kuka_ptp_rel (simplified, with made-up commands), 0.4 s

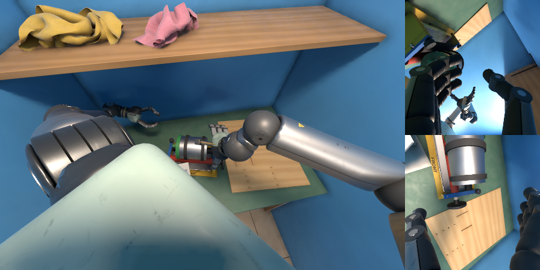R joints 78 -3 -88 110 -73 -35 154, 373 220 1134, 26 47 -84, 70 51 50, 126, tips 0 -85 140, 23 83 141, 0 83 142, -23 83 142. L joints -16 69 -32 44 41 85 -50, 355 612 1023, 62 -73 -29, 70 34 63, 34, tips 0 26 145, 23 -25 147, 0 -25 146, -23 -25 147. Torso joints 932. Base. Head 41 54. Camera 108 53 1648, 44 38 -82, 66 -75 0

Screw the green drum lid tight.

END
